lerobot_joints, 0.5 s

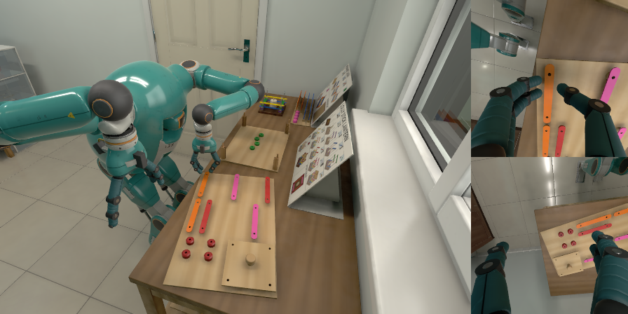R joints 116 122 -67 111 113 -104 -70, 365 -471 251, 0 0 -100, 0 100 0, 126, tips 0 -75 146, 12 74 147, -12 74 147. L joints 116 24 -75 111 -93 91 129, 332 -88 54, 1 0 -100, 96 28 1, 23, tips 0 20 145, 12 -20 147, -12 -19 147. Torso joints 345. Base. Camera 726 -784 666, -30 77 -57, 93 38 3
{"right_j1.pos": 116.4, "right_j2.pos": 122.1, "right_j3.pos": -67.3, "right_j4.pos": 110.7, "right_j5.pos": 113.0, "right_j6.pos": -104.1, "right_j7.pos": -70.0, "right_grip.pos": 100, "right_thumb_x.pos": 0.0, "right_thumb_y.pos": -74.9, "right_thumb_z.pos": 145.6, "right_index_x.pos": 11.5, "right_index_y.pos": 73.7, "right_index_z.pos": 146.7, "right_middle_x.pos": -11.5, "right_middle_y.pos": 73.6, "right_middle_z.pos": 146.7, "left_j1.pos": 116.0, "left_j2.pos": 23.6, "left_j3.pos": -75.0, "left_j4.pos": 111.1, "left_j5.pos": -93.4, "left_j6.pos": 91.1, "left_j7.pos": 128.5, "left_grip.pos": 18, "left_thumb_x.pos": 0.0, "left_thumb_y.pos": 20.3, "left_thumb_z.pos": 145.1, "left_index_x.pos": 11.5, "left_index_y.pos": -19.9, "left_index_z.pos": 147.0, "left_middle_x.pos": -11.5, "left_middle_y.pos": -19.0, "left_middle_z.pos": 146.6, "t1.pos": 344.5, "forward.pos": 0.0, "left.pos": 0.0, "turn_left.pos": 0.0}

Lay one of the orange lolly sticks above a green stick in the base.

{"right_j1.pos": 116.4, "right_j2.pos": 122.1, "right_j3.pos": -67.3, "right_j4.pos": 110.7, "right_j5.pos": 113.0, "right_j6.pos": -104.1, "right_j7.pos": -70.0, "right_grip.pos": 100, "right_thumb_x.pos": 0.0, "right_thumb_y.pos": -74.9, "right_thumb_z.pos": 145.6, "right_index_x.pos": 11.5, "right_index_y.pos": 73.6, "right_index_z.pos": 146.8, "right_middle_x.pos": -11.5, "right_middle_y.pos": 73.6, "right_middle_z.pos": 146.8, "left_j1.pos": 113.2, "left_j2.pos": 23.2, "left_j3.pos": -77.9, "left_j4.pos": 111.0, "left_j5.pos": -97.1, "left_j6.pos": 89.1, "left_j7.pos": 128.3, "left_grip.pos": 10, "left_thumb_x.pos": 0.0, "left_thumb_y.pos": 14.9, "left_thumb_z.pos": 145.3, "left_index_x.pos": 11.5, "left_index_y.pos": -13.9, "left_index_z.pos": 147.0, "left_middle_x.pos": -11.5, "left_middle_y.pos": -14.0, "left_middle_z.pos": 146.6, "t1.pos": 344.5, "forward.pos": 0.0, "left.pos": 0.0, "turn_left.pos": 0.0}
